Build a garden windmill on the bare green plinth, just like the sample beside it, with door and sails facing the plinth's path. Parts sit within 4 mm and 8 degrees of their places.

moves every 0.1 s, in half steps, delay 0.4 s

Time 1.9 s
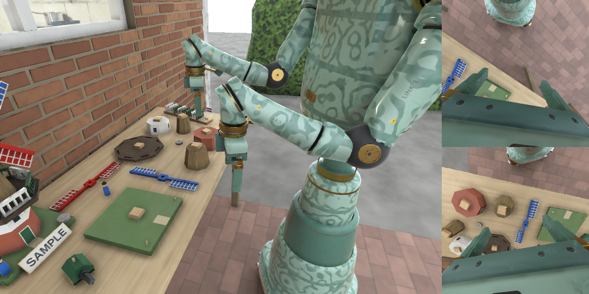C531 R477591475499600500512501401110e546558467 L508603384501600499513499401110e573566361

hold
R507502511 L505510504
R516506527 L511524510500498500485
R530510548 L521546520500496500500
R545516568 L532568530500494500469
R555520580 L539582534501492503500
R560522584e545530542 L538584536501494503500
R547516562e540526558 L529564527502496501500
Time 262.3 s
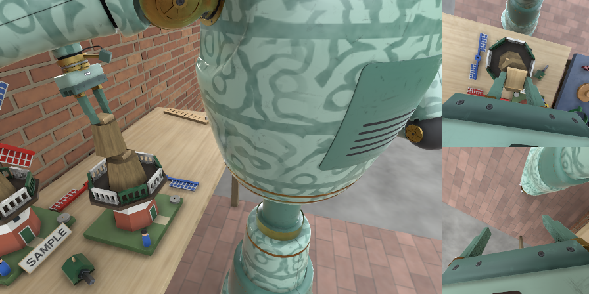C531 R594613439501600500411500454110e610559368 L421570403525597493472501404040e408515334

L509502505
L509502505
L509502505
L509504505
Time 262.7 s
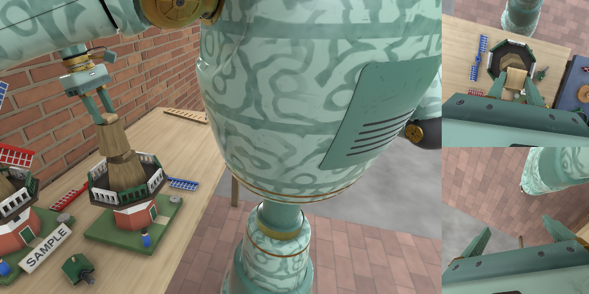C531 R594613439501600500411500454110e610559368 L423570404525597492472500404040e408516336

L508504503
L506506502498500499500
L502508501
L500510500
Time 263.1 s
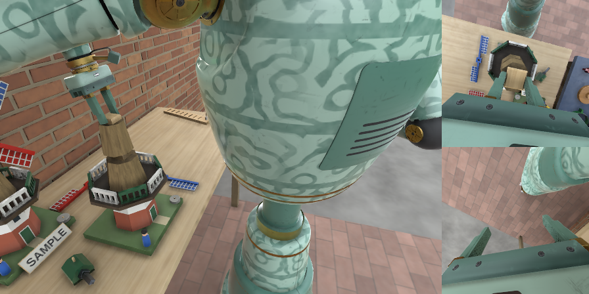C531 R594613439501600500411500454110e610559368 L425571405525597492472500404040e408517337

L500510500
L500510500
L500508500
L500508500
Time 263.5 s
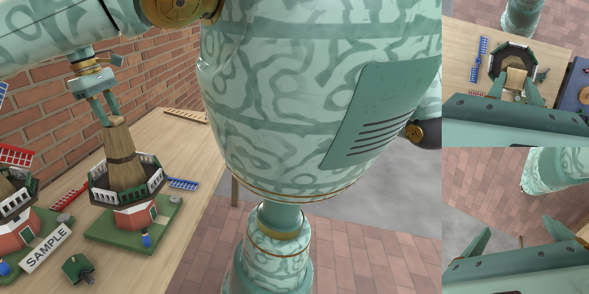C531 R594613439501600500411500454110e610559368 L426573406525596492472499404040e409518338

L500510500
L501510498
L503508499
L502508501
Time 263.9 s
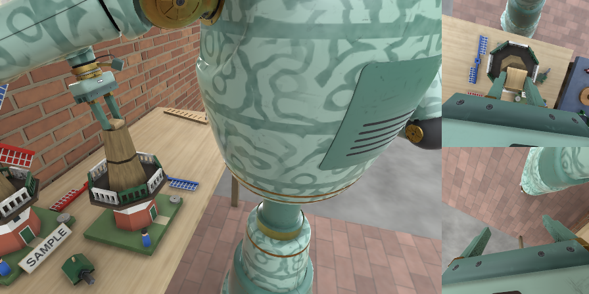C531 R594613439501600500411500454110e610559368 L426575406525596492472499404040e409519338

L500510500
L500498500500500500500
hold
hold
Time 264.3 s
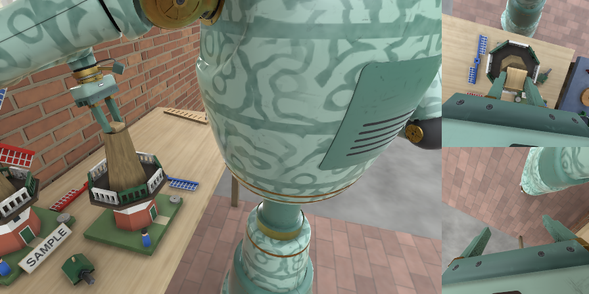C531 R594613439501600500411500454110e610559368 L426577406525597492472499404040e409520338

hold
hold
hold
L500500500500500500519
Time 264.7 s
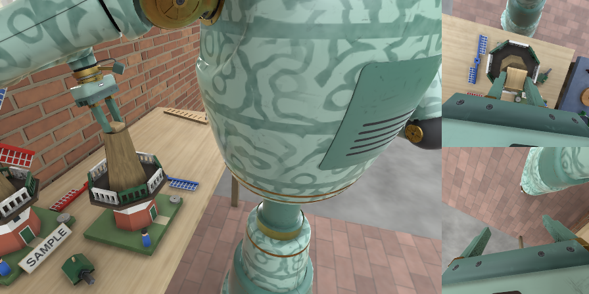C531 R594613439501600500411500454110e610559368 L426577406525596492472499404040e409520338

hold
hold
hold
hold
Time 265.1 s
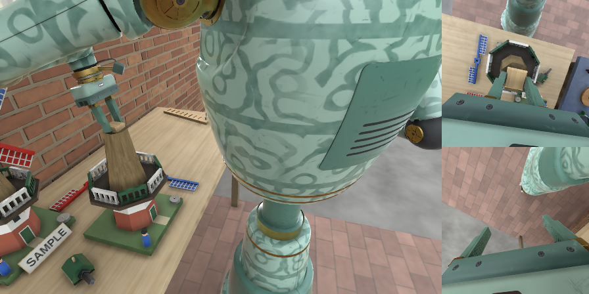C531 R594613439501600500411500454110e610559368 L426577406525597492472499404040e409520338

hold
L501482498
L496464499500502500500
L476454496502504501500
L452456492503506503500
L422478488503508505500
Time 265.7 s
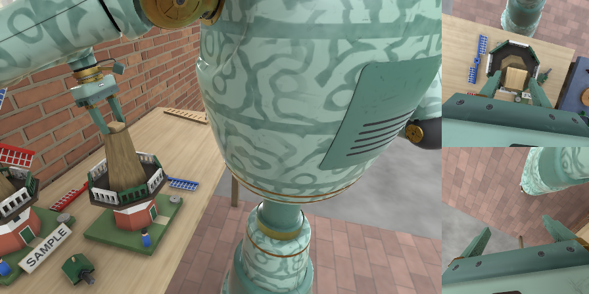C531 R594613439501600500411500454110e610559368 L426577406525597492472499404059e409520338

L399504485504510506500
L394524483504510506500
L395536479504510506505
L410554467504510508500
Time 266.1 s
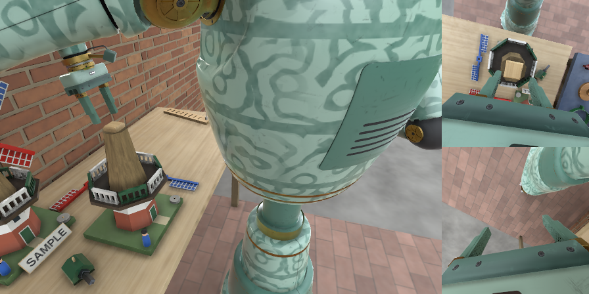C531 R594613439501600500411500454110e610559368 L421569405523597493469500405059e408515337

L429568455504510508505e511520479
L451580444504510508500e513516468
L471586435503510509505
L491588434503510509500
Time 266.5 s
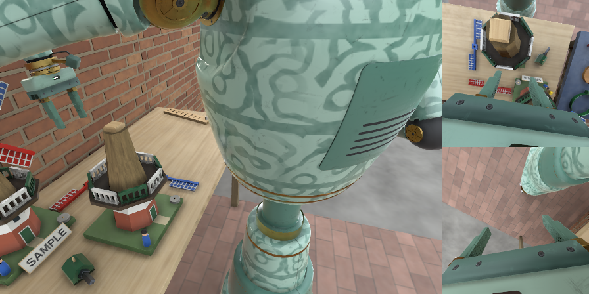C531 R594613439501600500411500454110e610559368 L398573401520598494462502408063e408515335

L506588432504510508505
L516586434504508508500
L520584435504508508505
L524588436504510508500
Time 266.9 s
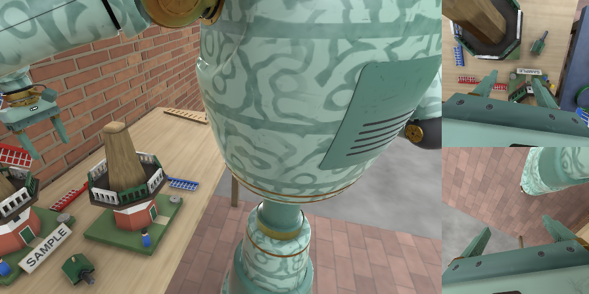C531 R594613439501600500411500454110e610559368 L387589390515599495455502411073e410517330

L522588440504510508504
L521592444504510508500
L517596449502510507500
L516598459502510507500
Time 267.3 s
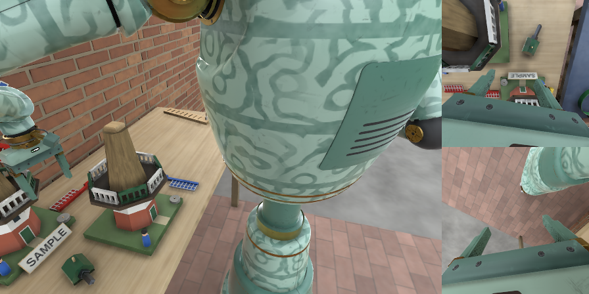C531 R594613439501600500411500454110e610559368 L390608375510599497449502414083e413517321

L513598468502508507500
L508580482502506507500
L504556493503506505504
L501528498
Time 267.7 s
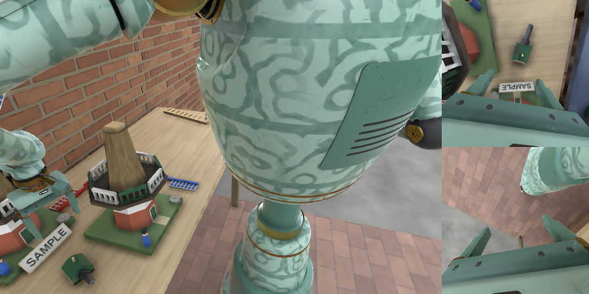C531 R594613439501600500411500454110e610559368 L394628363505600499442502419087e417523318

L500508500499500502497
hold
hold
hold
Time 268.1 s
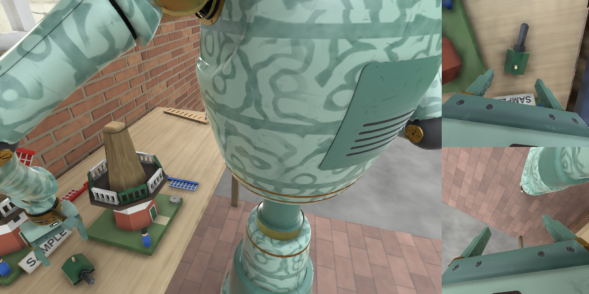C531 R594613439501600500411500454110e610559368 L396646358501600500437501422091e423536320

hold
hold
L505512497
L512526496500498500500
L515542494
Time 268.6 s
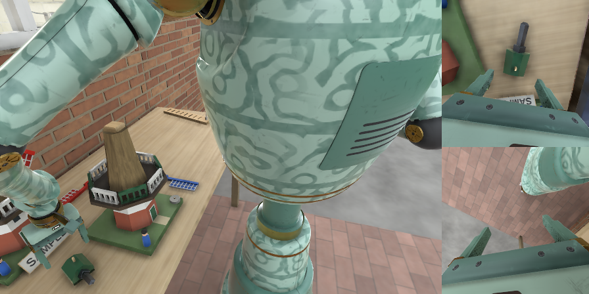C531 R594613439501600500411500454110e610559368 L396647358500600500437500423088e424537320

L513552494500498500500
L508552496
L503544499
L501536498
